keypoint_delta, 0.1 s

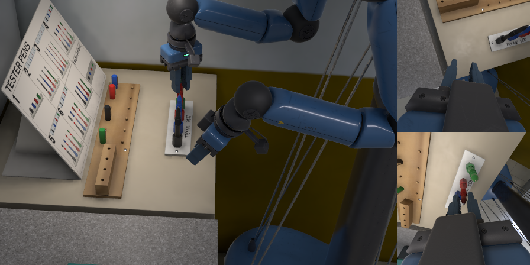R -3 959 1279, 1 100 -1, 85 0 52, 19. L 41 939 1007, -44 87 23, 46 0 89, 30. Base. Camera 1943, 3 66 75, 100 -5 0

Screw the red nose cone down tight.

R500499499512501489487501514 B500500500
